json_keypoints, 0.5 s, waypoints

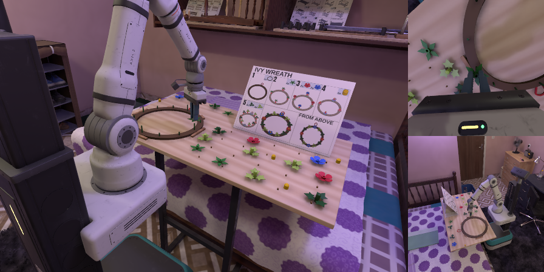R 475 7 93, 0 0 -100, 44 90 0, 13. Base. Camera -304 -523 506, 75 46 -47, 54 -84 4
{"arm": {"points": [474.7, 7.0, 213.4, 467.6, -8.2, 93.5, 481.9, 21.2, 93.4]}, "base": [0.0, 0.0, 0.000]}

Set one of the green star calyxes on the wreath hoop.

{"arm": {"points": [476.1, 7.8, 189.7, 470.3, -4.5, 69.7, 481.9, 19.3, 69.6]}, "base": [-0.2, 0.0, 0.000]}
